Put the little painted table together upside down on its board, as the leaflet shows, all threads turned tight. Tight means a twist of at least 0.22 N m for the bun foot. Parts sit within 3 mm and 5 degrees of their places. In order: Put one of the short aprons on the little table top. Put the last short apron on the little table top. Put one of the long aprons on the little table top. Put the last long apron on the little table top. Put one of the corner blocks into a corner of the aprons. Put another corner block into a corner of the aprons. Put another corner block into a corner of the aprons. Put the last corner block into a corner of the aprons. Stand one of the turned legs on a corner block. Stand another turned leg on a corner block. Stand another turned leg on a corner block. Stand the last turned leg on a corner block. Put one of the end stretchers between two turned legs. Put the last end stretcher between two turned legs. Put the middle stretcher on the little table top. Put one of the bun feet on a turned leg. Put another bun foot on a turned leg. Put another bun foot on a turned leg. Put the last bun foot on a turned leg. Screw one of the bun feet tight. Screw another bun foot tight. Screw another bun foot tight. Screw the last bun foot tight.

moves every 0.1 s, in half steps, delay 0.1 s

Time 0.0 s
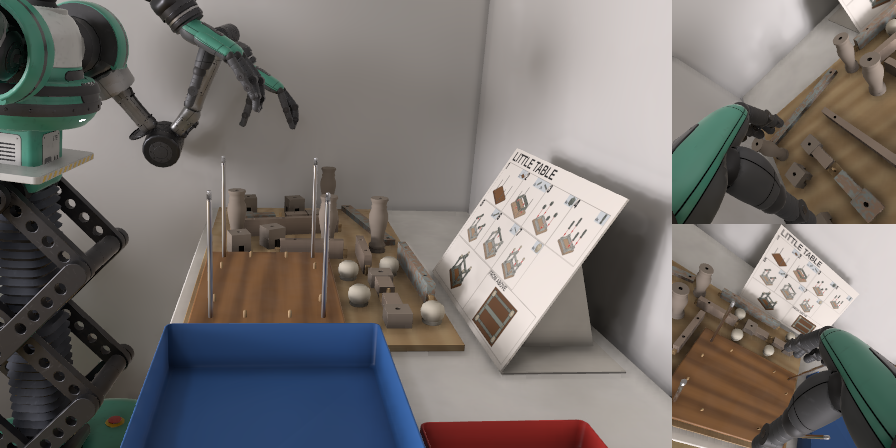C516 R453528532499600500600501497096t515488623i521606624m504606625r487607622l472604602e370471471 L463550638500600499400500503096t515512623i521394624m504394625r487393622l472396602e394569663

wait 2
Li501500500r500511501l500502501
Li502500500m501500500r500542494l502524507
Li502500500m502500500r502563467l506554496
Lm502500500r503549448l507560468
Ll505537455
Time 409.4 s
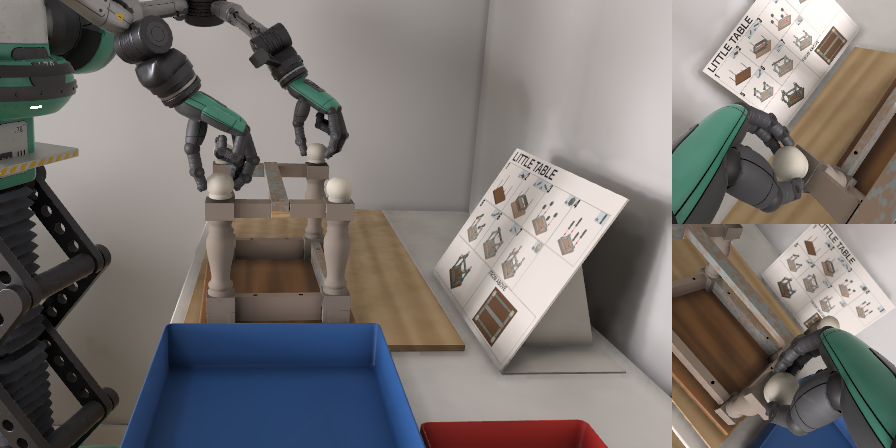C516 R460551483499600501591501541032t514522624i523567624m506571626r490542557l478541552e379461428 L494552559500600501406500534033t516479624i524430625m506431625r490459557l478459552e426483637

R502498504498554501500e510520493 L505496502498554501500
R504498498497558499500e517532490 L504496500500556500500
R505498497497568499500m499488496r500501500e525536493 L504496500500566500500t498486497r500499500
R505498496497576499500e538544500 L506496499498574501500e510540498
R503498497500582500500t500510497e547538516 L506496499498580501500e519560489
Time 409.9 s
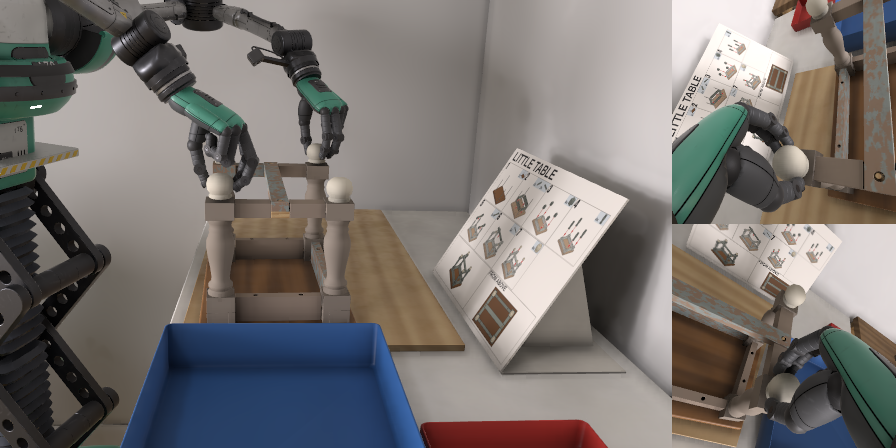C516 R460551483499600500599501487029t517525624i524566625m506572626r490543556l478542551e383465428 L494552559500600501439499579033t517479624i523430625m507431625r490457556l478458551e424485640

R504498494501592502500t499507498i500499499m500489496 L504496500498590501500
R502500495499602503500t498509498i499498499m500488496 L504496498498600501500
R499500494499610503500t498511497e567500575 L501496497499608503500t498486497i500508499m499505498
R499500494498614501500t497512497 L497498495499612503500
R497500493499614503500e556512573 L496498495499614503500t499488497i499510498
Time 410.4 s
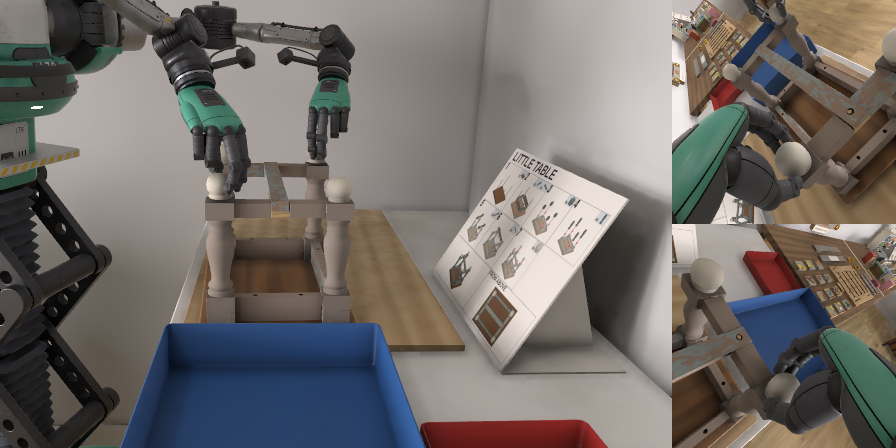C516 R462551482500600501551501414029t518525624i523567624m507572626r490543556l478542551e398470439 L495552559501600501522499597031t515475624i524427625m506431625r490457556l478458551e433496631

R493500494499604503500e543510564 L496498495499604503500
R492500497499564503500 L495498498499564503500
hold
R492498502 L496496500501504502500
hold
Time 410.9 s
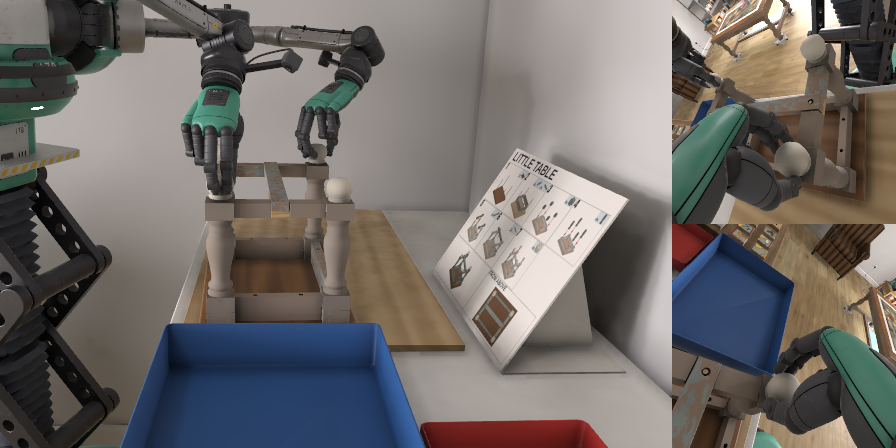C516 R462551482500600500494500400029t518524624i523567624m507571626r490543556l478542551e407473451 L495552558501600500573500568031t514475624i524427625m506431624r490457556l478458551e442498612

Rt495512497
Lt502491498m501504499
Lt502492499i499509499m501503500
L495496503t501493499i499508499
Rt494512497i500498500 L493496503
Lt502491498
R492498502500500500500 L495496503t503489498i499508498m500503499
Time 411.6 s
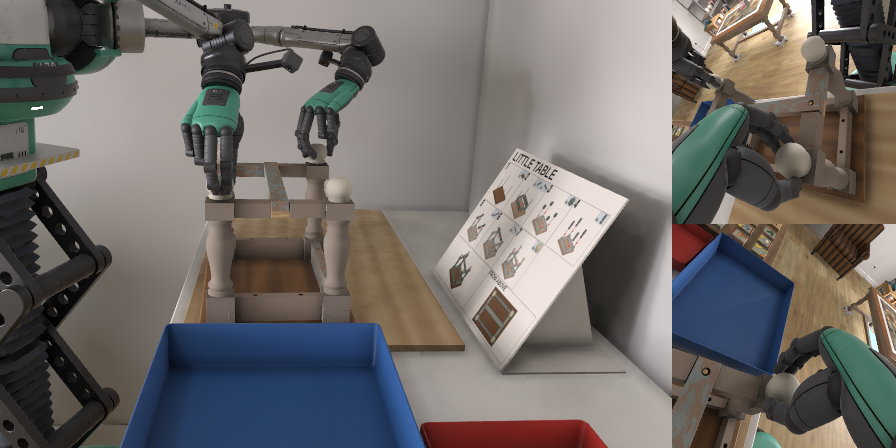C516 R462551482500600500494500400029t518524624i523567625m507571626r490543556l478542551e407473451 L495552558500600500573500568031t514477624i524428626m506432625r490457556l478458551e442498611

Lt503487497i498509498m500504498
hold
R494498501501496502500t496506499i500499500m500494499 L495496503500498500500t502493499i499505499m500502499
R494498501501492502500t501500500i500501500m500499500 L495496503500494500500t500501500i501500500m500500501
R495498503500466500500t500499500m500501500 L495496503500468500500i501499500m500499500
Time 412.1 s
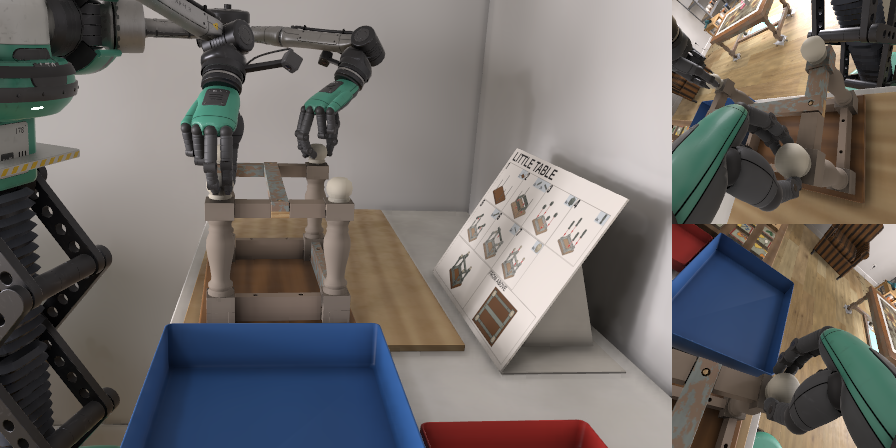C516 R462551482500600500494500400030t518524624i524567625m507571626r490543556l478542551e407473451 L495552558500600500573500568031t514476624i524428625m506431625r490457556l478458551e442498612

R495500504500422500500t499499500i500502500m500502500 L496496502500424500500t501502500i500498500m500498500e466494579
R496498506500392500500t499498500i500502500m500502500 L499496503500394500500t501502500i500497500m500498500
R494496507500380500500t499498500i500503500m500503500e439476429 L499496503500382500500t501502500i500497500m500497500
R495498504499384498500t498496500i500506500m500503499r500498503l500498503e433486425 L498498501498386501500t500503500m500497500
R497498503501394497500r500497504l500499503 L498498501497396499500t500502500
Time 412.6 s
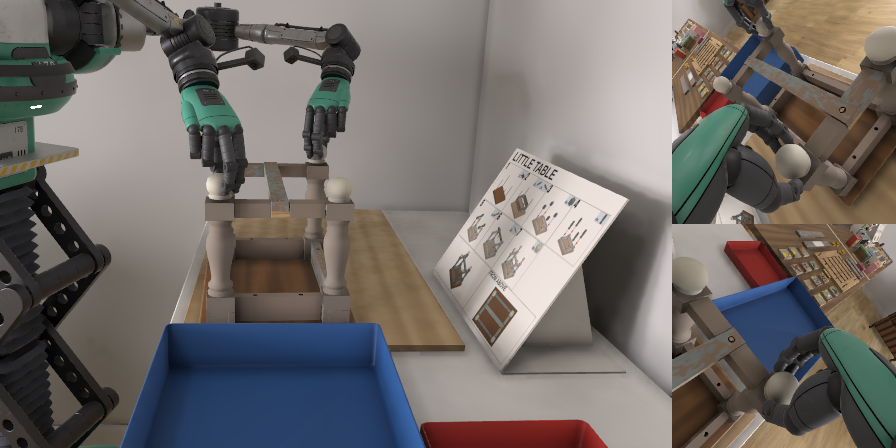C516 R461551482499600500559500419036t518521624i524570625m507575626r490543556l478542551e398469440 L495552559500600502513498599038t514480624i525425626m506428625r490457556l478458551e433497630

R497500503502404499500t498498500r500498506l501498506 L500500500497404499500m500497500r500502504l500500502
R496500502499408498500m499500500l501500504e439532435 L500500500497410499500t501501500i499500500r500501504l501502505e470478529
R496498502499410498500i500501500l500500503 L498500501498414501500r500503504l500501503
R496498500499414498500r500500502l500500502 L498498501498416501500r500501505l501502505
R497498499501420497500r500500502 L500498500500420500500r500501505
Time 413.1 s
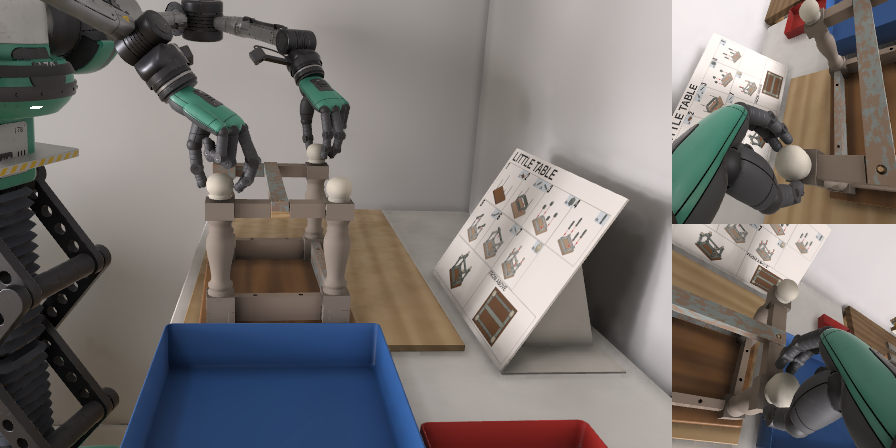C516 R460551483499600500600501493043t516518624i524575625m506576625r490540563l478540557e382473424 L494552559500600500433500574043t514482624i524424626m506424625r490459560l478460555e424492641

R499498498501424497500r500500502 L501498502500426500500r500499503l501501504
R501498497501426497500r500500502l500500501 L501500502500428500500r500500502
R501498497501428497500e492548482 L501500502500426500500
R501498497499428498500l501499501 L500500500500426500500r500500501
R497502495499426498500 L497500499500426500500
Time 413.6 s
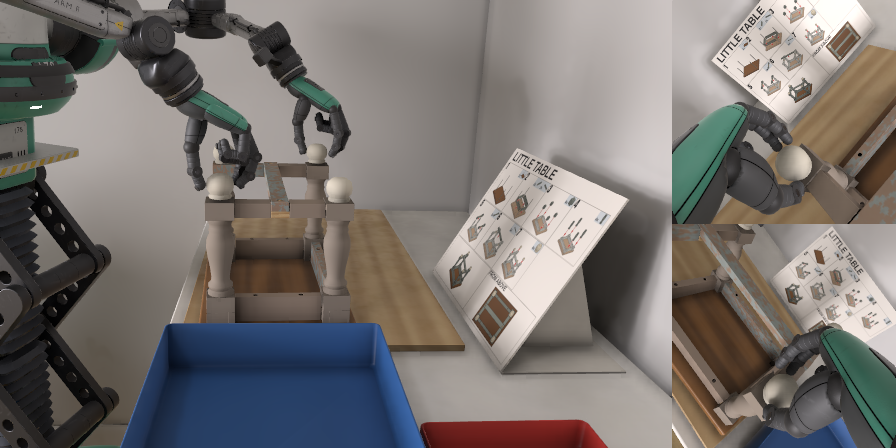C516 R460551483499600500581501559043t516518624i524576625m506576625r490540566l478540559e376480418 L494551560500600500401500514043t515482624i524424626m506424625r490460565l479461559e427490638

R498500496499418498500 L497502499501418502500
R498502496498406501500 L498502501501406502500e549490425
R498502496498396501500 L497500499501396502500
R501502497500388500500e576524551 L497500499502390504500
R501498497500384500500 L497500497500384504500e539496403
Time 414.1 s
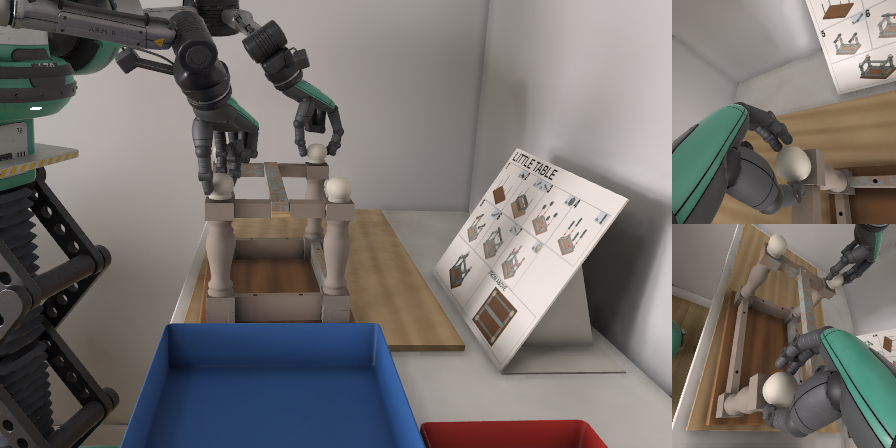C516 R459551482499600499514501599043t516518624i524576625m506576625r490540566l479539560e385492421 L494552560501600499421500439043t515482624i524424626m506424625r490460566l479461559e437488622

R499500498498382501500 L494504496500382504500e530474398
R499502498497380499500 L494504496502382504500e521466398
R501502497497380499500 L497498497501382502500e510472403
R503496497496398500500 L498494496501398502500e506488427
R501500497496444502500 L499498498501444502500
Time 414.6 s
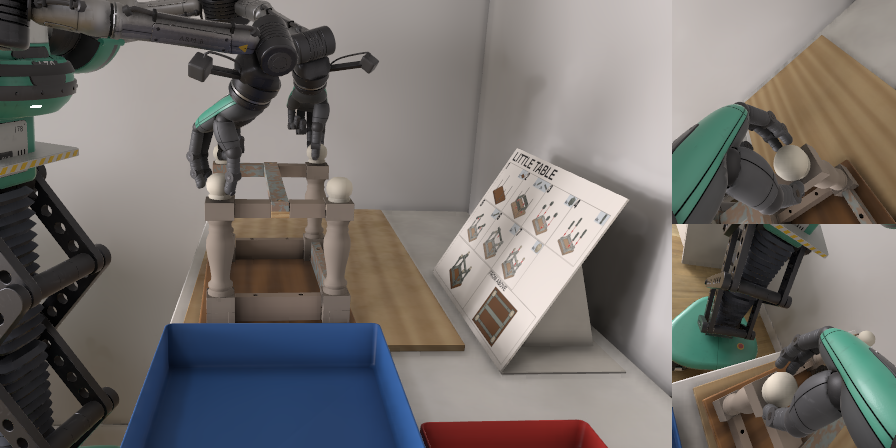C516 R459551482500600502420499559043t516518624i524576625m506576625r490540566l479539560e405494440 L493552559500600500515500401043t515482624i524424626m506424625r490460566l479461559e444483597

R502498499496482500500
hold
hold
R497498499500500500500 L500500500500500500500
Rt499502500i500499500m500499500 Lt500499500i500502500m500502500
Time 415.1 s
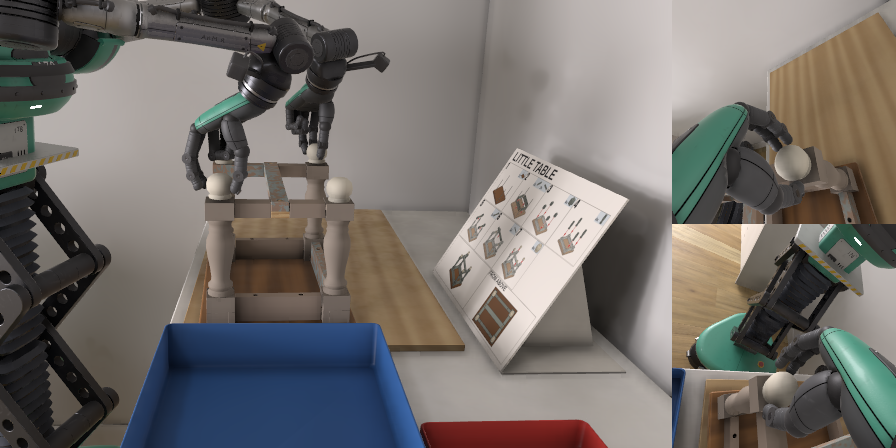C516 R459551481500600500407500537043t516518624i524576625m506576625r490540566l479539560e408494445 L493551559500600500539500408043t515482624i524424626m506424625r490460566l479461559e444484592

R500500500t499505500i500496500m500495500 Lt500495500i500505500m500505500
R500500500500502500500 L498500501499502498500i500505500m500505500
R500500500500506500500t500499500i500496500m500495500 L498500501499506498500t500496500i500506500m500505500
R498500501500508500500t500499500i500496500m500495500 L498498501500508500500t500499500i500501500m500501500
R498500501500520500500i500496500m501500500 L500498500500520500500t501494499i500503499m500502499r500500499l500500499
